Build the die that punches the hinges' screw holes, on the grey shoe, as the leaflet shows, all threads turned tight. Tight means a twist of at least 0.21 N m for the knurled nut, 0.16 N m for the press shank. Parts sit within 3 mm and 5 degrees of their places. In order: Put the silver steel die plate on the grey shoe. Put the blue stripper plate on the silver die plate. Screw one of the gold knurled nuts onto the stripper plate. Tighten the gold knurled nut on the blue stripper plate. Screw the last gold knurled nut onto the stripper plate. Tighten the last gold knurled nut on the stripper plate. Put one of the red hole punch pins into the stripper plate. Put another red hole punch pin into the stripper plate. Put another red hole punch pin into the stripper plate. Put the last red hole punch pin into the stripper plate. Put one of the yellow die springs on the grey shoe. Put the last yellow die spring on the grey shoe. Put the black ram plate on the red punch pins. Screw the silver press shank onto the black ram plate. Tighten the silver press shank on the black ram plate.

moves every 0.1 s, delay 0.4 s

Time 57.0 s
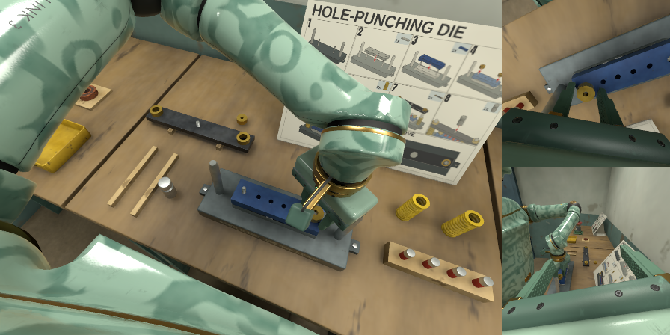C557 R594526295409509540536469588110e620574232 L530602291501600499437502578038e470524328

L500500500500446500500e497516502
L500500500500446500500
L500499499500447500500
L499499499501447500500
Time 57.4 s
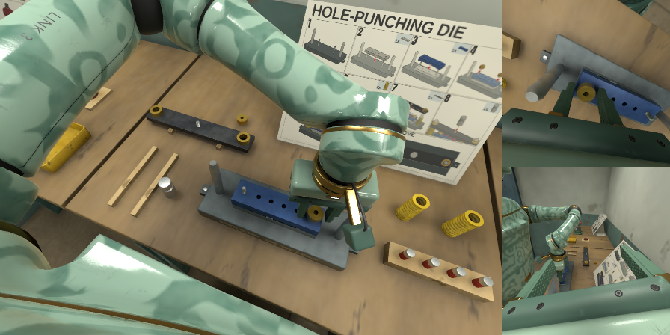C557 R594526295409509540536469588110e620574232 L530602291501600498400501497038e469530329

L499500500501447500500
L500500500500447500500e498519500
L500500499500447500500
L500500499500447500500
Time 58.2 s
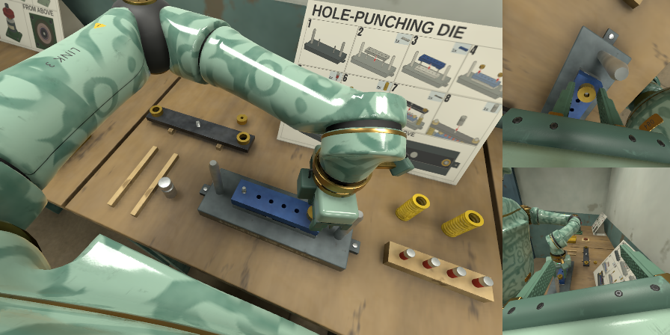C557 R594526295409509540536469588110e620574231 L530602291501600498511498401038e467545329

L500500499500447500500
L500500499500447500500e500513497
L500500499500447500500e501505498
L499500499500447501500e501500500
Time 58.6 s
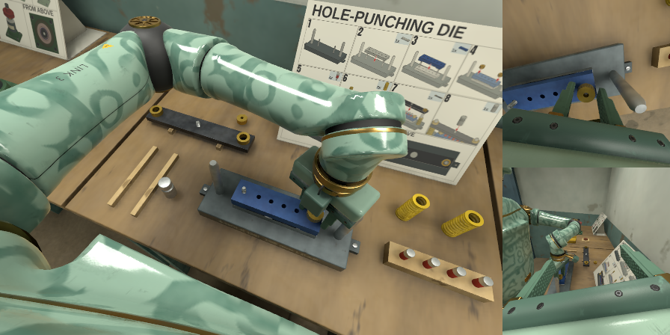C557 R594526295409509540536469588110e620574232 L530602291501600498581498441038e466552328

L499499500500447501500e500500500
L500499500500447500500e500501500
L500500500500447500500
L500500499500459500500
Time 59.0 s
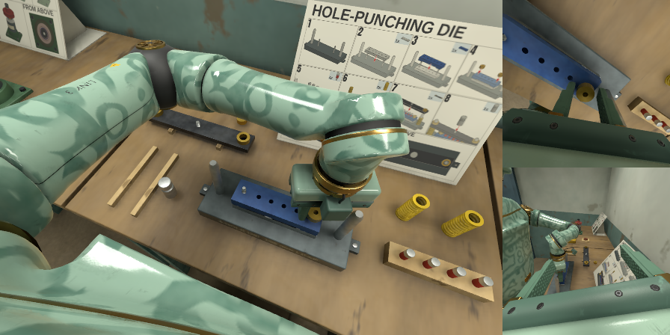C557 R594526295409509540536469588110e620574232 L530602291501600499598499519038e467556327

L500499500500481500500
hold
L499500500500500500500
L499500499500500500482
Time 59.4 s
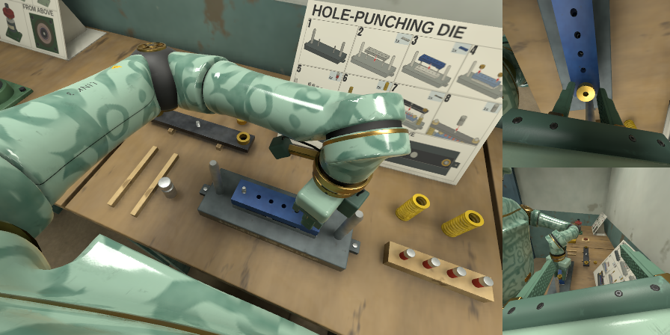C557 R594526295409509540536469588110e620574232 L530602291501600499562500579038e467557327

hold
hold
hold
L500500500500512500494
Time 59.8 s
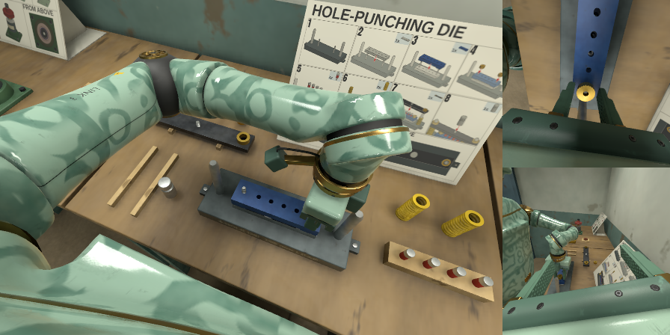C557 R594526295409509540536469588110e620574232 L530602291501600499547501588036e467559326

L500500500500534500500
L500500500500549500500
L500500500500553500500
L500500500500554499500
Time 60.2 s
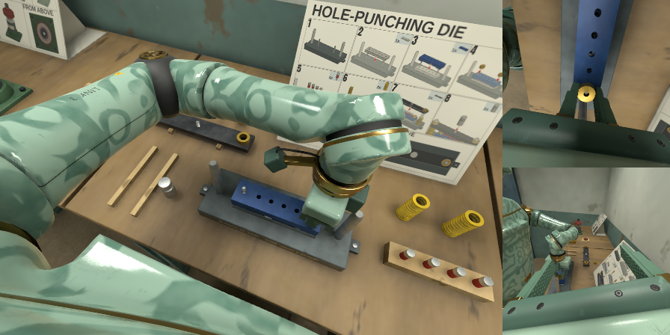C557 R594526295409509540536469588110e620574232 L530602291501600499547501588026e467559326

L500500501500554499500
L500500501501553500500
L500500501501553499500
L500500501501554499500
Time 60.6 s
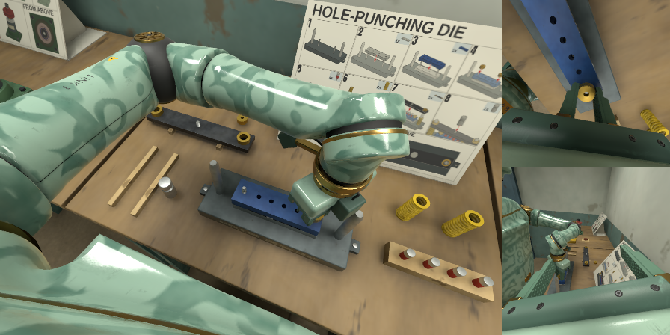C557 R594526295409509540536469588110e620574232 L530602291501600498595500532025e467550329

L500500501501554499500
L500500501500553499500
L501500501501553500500
L501500501501553499500
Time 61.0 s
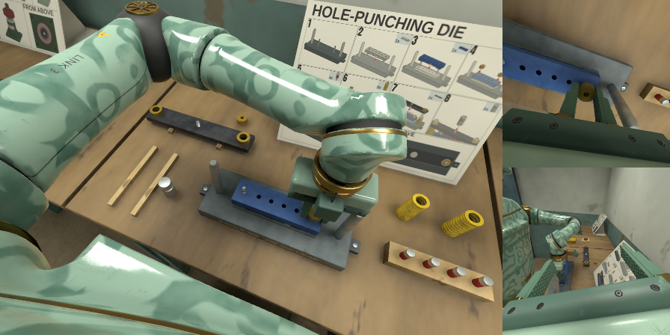C557 R594526295409509540536469588110e620574232 L530602291501600498592499461025e467544329

L501500500500554499500e501488499
L500499500500554500500
L500499500500553499500
L500499500500553499500
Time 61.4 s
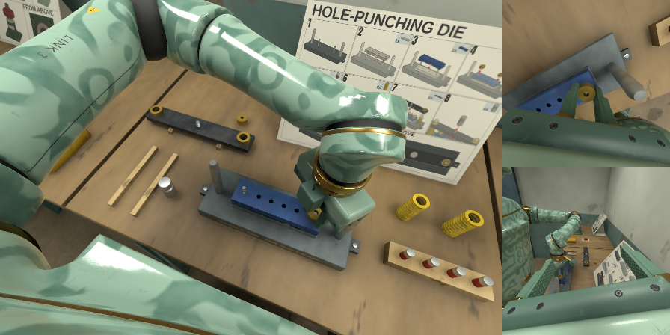C557 R594526295409509540536469588110e620574232 L530602291500600498534498406025e468536329

L500499500500554500500
L500499500500554500500
L500499500500553499500
L500499500500553499500
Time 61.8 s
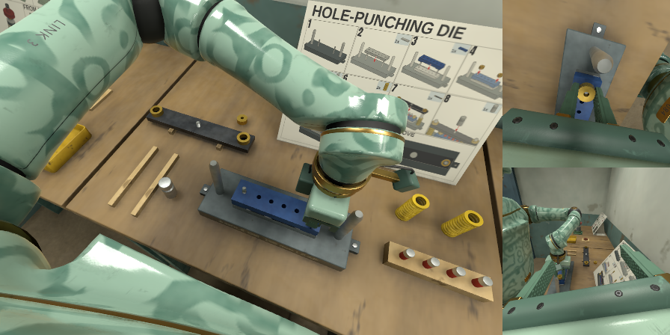C557 R594526296409509540536469588110e620574232 L530602291501600498446499416025e469529329

L500499500500553500500
L500499500500553500500e502492498
L499499500500554499500
L499499500500554500500
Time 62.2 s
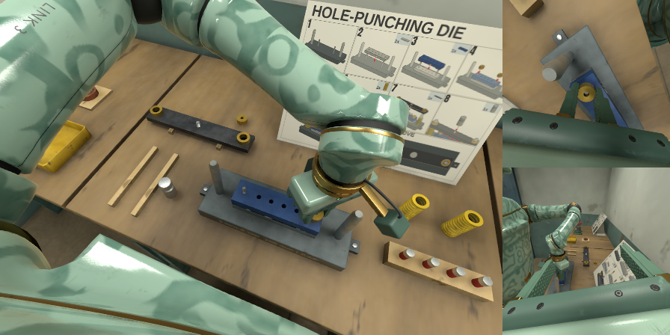C557 R594526296409509540536469588110e620574232 L530602291501600498401501483025e470523327

L499499500500553500500
L499499500500553500500
L499499500500553500500
L499499500500541500500
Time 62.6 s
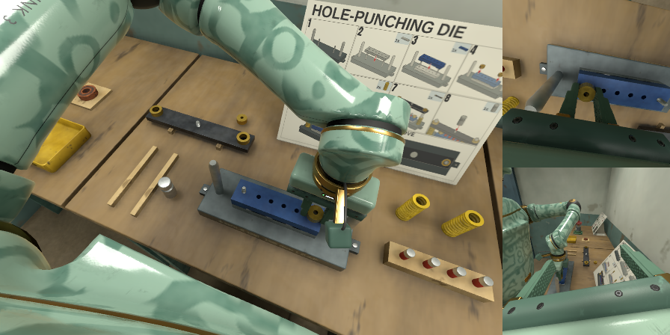C557 R594526295409509540536469588110e620574232 L530602291501600498421502561025e471519326

L499499500500519500500
L499499500500505500500
hold
hold
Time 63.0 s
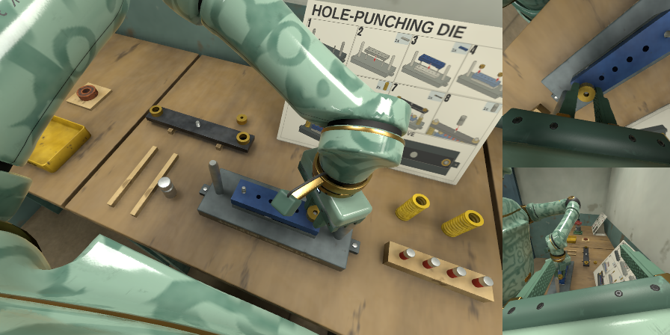C557 R594526295409509540536469588110e620574232 L530602291501600499488501599025e473515325

L499500500500499500513
L499500500500495500500
L499500500500477500500
L499500500500457500500
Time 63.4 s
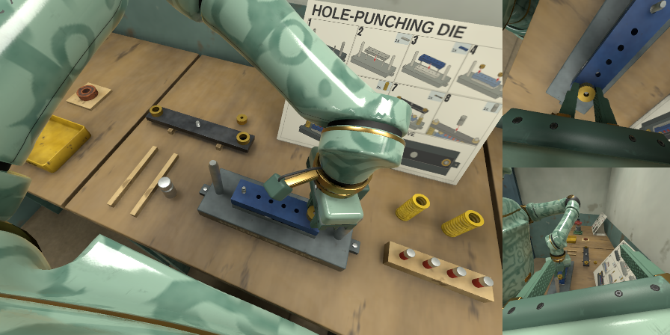C557 R594526295409509540536469588110e620574232 L530602291501600499498501600025e473515325

L500500500500448500500
L500499499500447500500
L500499499500447500500
L499500500500447500500
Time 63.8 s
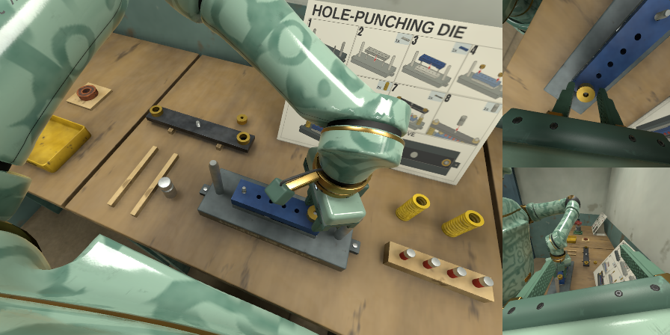C557 R594526295409509540536469588110e620574232 L530602291501600499482501598038e473516325

L500500500500446500500e496512504
L500500500500446500500
L500500500501447500500
L500500499501447500500
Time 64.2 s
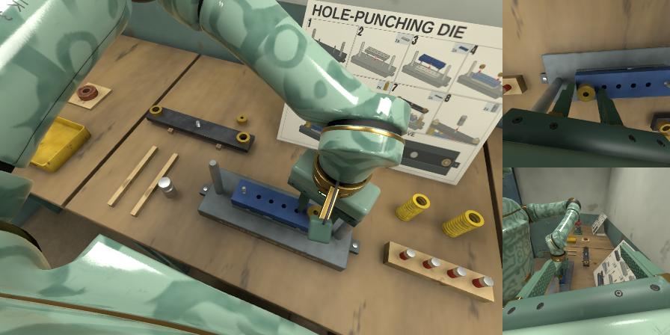C557 R594526295409509540536469588110e620574232 L530602291501600498417501555038e472519326

L500499499500447500500
L499499500500447500500
L499500500500446500500
L500500499500447500500e498517502
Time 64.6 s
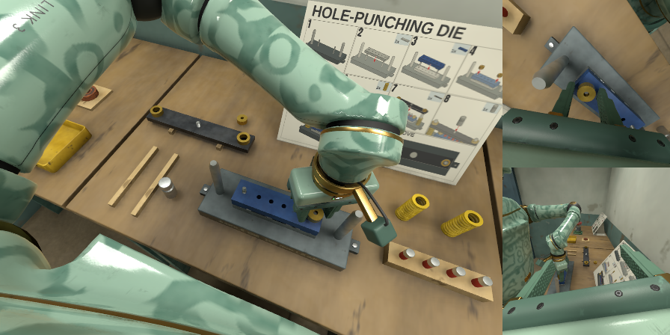C557 R595526296409509540536469588110e620574231 L530603291501600499406500466038e470525328

L500500499500447500500
L500500500500447500500
L500499500501447500500
L500499499501446500500
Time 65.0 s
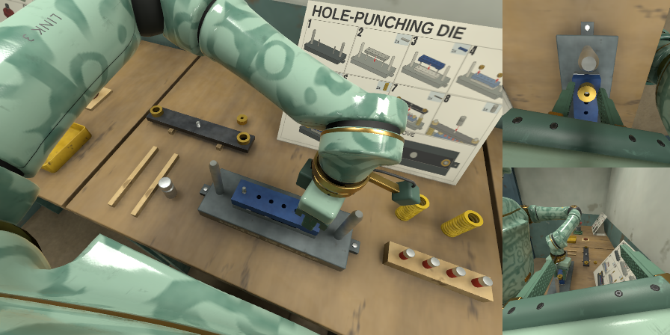C557 R595526296409509540536469588110e620574232 L530602291501600498461499408038e469532329

L500500499500447500500
L500500500500447500500
L500500500500447500500
L500500499500447500500
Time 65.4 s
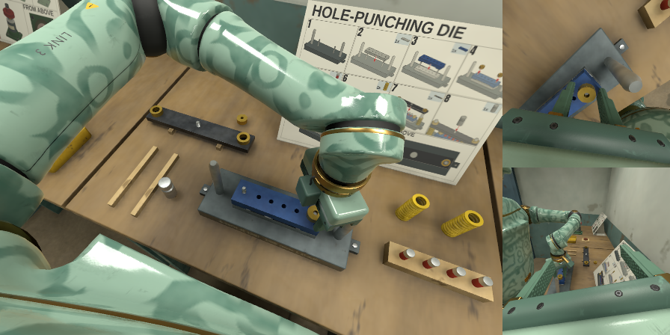C557 R594526295409509540536469588110e620574232 L530602291501600499541498409038e468538330

L500499499500447500500
L500499499500447500500e499521497
L499500499500447500500
L499500499500446500500
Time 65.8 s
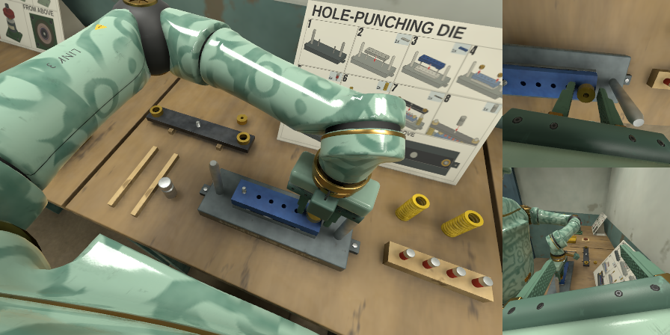C557 R594526295409509540536469588110e620574231 L530602291501600498595498468038e467545329

L500500499500446500500
L500500499500451500500
L500500500500470500500
L500499500500490500500
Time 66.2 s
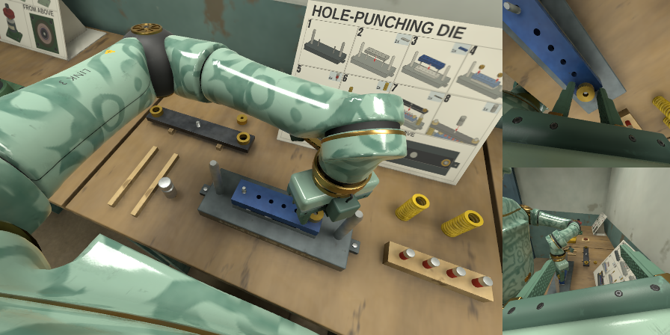C557 R594526295409509540536469588110e620574231 L530602291501600499588500547038e466554328

hold
L500500500500501500481
hold
L500500500500500500500
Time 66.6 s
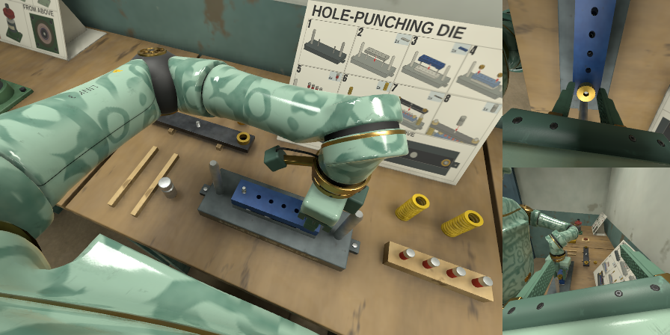C557 R594526296409509540536469588110e620574232 L530602291501600499548500588038e466558327

hold
L500500500500504500500
L500500500500523500500
L500500500500543500500
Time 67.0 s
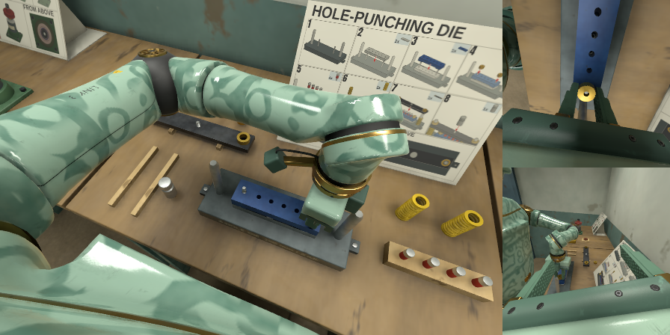C557 R594526296409509540536469588110e620574232 L530602291501600499548501588027e466558327

L500500500501552500500
L500500501501554500500
L500500501501554500500
L500500501501554499500
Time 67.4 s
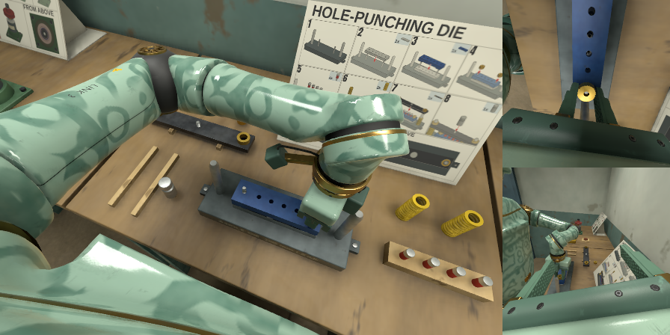C557 R594526296409509540536469588110e620574232 L530602291501600498567501574027e466555328

L500500501501554499500
L500500501501554500500e501484502
L500500501501554500500
L501500501500554499500
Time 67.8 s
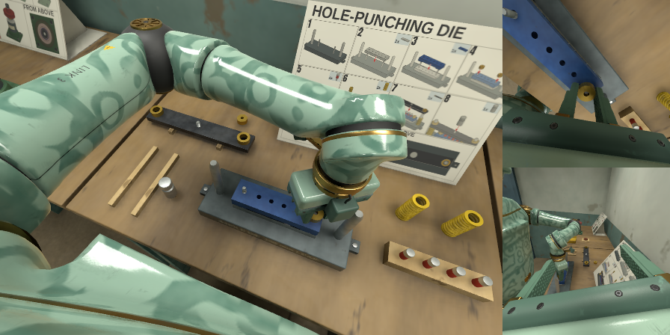C557 R594526296409509540536469588110e620574232 L530602291501600498600499502027e467546329

L501500501500554499500
L501500501501554499500
L501500501501554500504
L500500500500554500500
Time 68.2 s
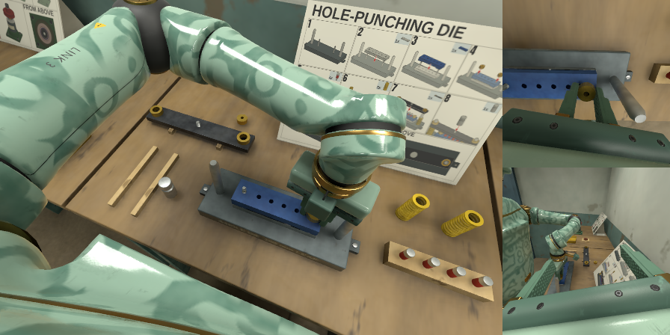C557 R594526295409509540536469588110e620574232 L530602291501600498569498428027e468539330

L499500500500553500500
L499500500500553500504
L499500501500554500500e502489498
L499500501500554500500
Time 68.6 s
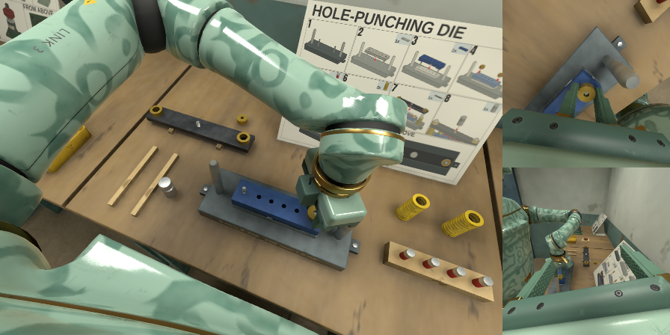C557 R594526295409509540536469588110e620574232 L530602291501600499494499400026e469532329

L499500501500553500500
L499500501500553500500
L499500501500554500500
L499500501500554500500
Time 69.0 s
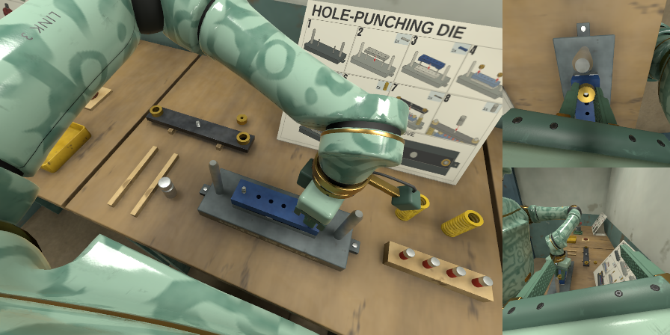C557 R594526295409509540536469588110e620574232 L530602291501600499422500437025e470526328

L499499501500553500500
L500499501500553500500
L500499501500553500500
L500499501500554500500
